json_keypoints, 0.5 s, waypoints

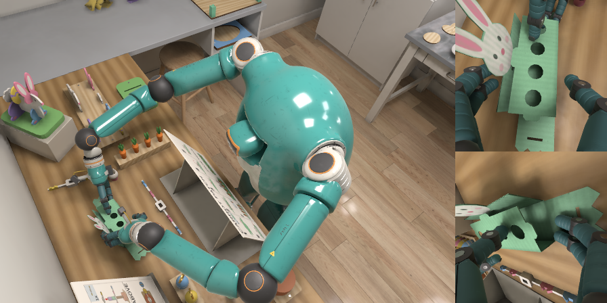R 596 -59 838, 2 60 -80, -2 -80 -60, 60, tips 0 -39 146, 12 38 146, -12 39 146. L 569 47 865, 33 -58 -74, -92 -38 -11, 89, tips 0 53 145, 12 -53 147, -12 -52 147. Base. Camera 496 543 1899, -28 -51 -81, -92 38 7
{"right": {"points": [594.0, -131.4, 934.0, 597.2, -27.0, 862.4, 595.3, -91.3, 814.0], "thumb": [0.0, -39.1, 145.6], "index": [11.5, 38.4, 146.5], "middle": [-11.5, 38.5, 146.4]}, "left": {"points": [529.1, 116.6, 953.4, 519.4, 25.8, 858.5, 619.0, 67.3, 870.7], "thumb": [0.0, 53.3, 145.1], "index": [11.5, -52.8, 146.7], "middle": [-11.5, -51.9, 146.7]}, "base": [0.0, 0.0, 0.000]}

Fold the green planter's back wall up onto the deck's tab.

{"right": {"points": [594.1, -133.6, 924.8, 597.0, -24.8, 856.4, 595.0, -98.6, 801.1], "thumb": [0.0, -38.4, 145.6], "index": [11.5, 50.7, 147.6], "middle": [-11.5, 50.5, 146.7]}, "left": {"points": [513.6, 124.9, 943.1, 507.4, 50.0, 835.1, 606.9, 61.4, 875.4], "thumb": [0.0, 53.5, 145.1], "index": [11.5, -50.8, 146.7], "middle": [-11.5, -52.3, 146.7]}, "base": [-0.1, -0.1, 0.000]}
